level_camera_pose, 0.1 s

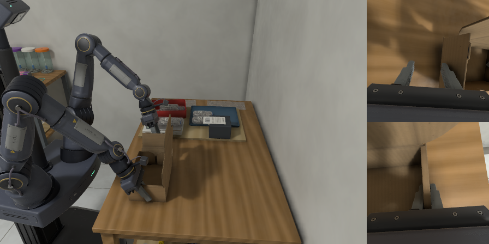R -131 716 726, 52 85 -6, -6 -3 -100, 9. L -117 651 1029, 31 89 -32, -7 -32 -95, 55. Base. Camera 741, 0 48 88, 100 0 0
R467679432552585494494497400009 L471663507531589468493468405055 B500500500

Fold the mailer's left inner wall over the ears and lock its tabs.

R467681432553584491493493400008 L472660505536590475494476403070
